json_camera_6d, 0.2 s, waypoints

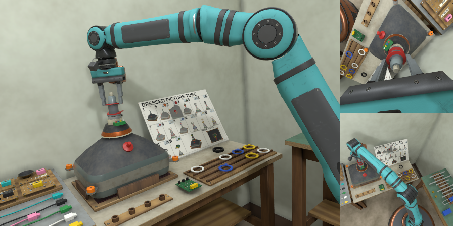R -210 -42 937, 10 97 20, -99 9 9, 52. Camera 433, -10 -97 -20
{"arm": {"position": [-0.210, -0.042, 0.937], "rotation": [-0.074, 0.207, -0.976, -0.992, 0.085, 0.093], "gripper": 0.052}}

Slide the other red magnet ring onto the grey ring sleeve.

{"arm": {"position": [-0.208, -0.021, 0.940], "rotation": [-0.074, 0.206, -0.976, -0.992, 0.086, 0.093], "gripper": 0.044}}
